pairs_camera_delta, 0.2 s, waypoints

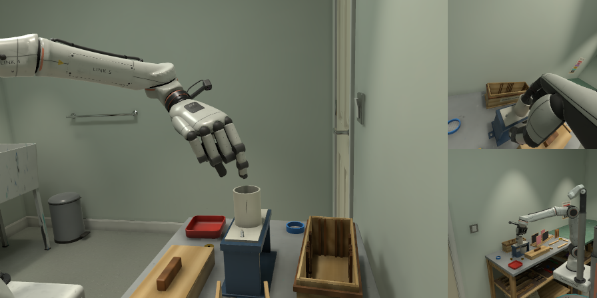R 16 48 813, 38 91 17, 47 -3 -88, 49, tips 22 18 176, 21 115 178, 9 62 106, -14 57 94, -31 55 84. Camera 1245, -6 -98 -19

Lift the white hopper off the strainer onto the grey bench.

position x=-4 y=-4 z=-15 rotation rx=+4.1 ry=+6.4 rz=-5.3 grip=-1 thumb thumb_x=+0 thumb_y=+0 thumb_z=+0 index index_x=+0 index_y=+0 index_z=+0 middle middle_x=+0 middle_y=+0 middle_z=-1 ring ring_x=+0 ring_y=+0 ring_z=+0 little little_x=+0 little_y=+0 little_z=+0
